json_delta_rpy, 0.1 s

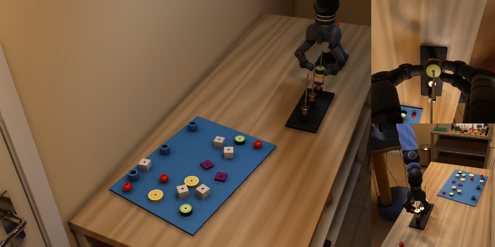R 41 -1135 109, 0 0 -100, -83 56 0, 34, tips 0 -31 159, 15 25 160, -15 26 160. Base. Camera 545 177 897, -3 -81 -58, -99 9 -8

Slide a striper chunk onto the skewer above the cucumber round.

{"arm": {"grip": 0.27}}
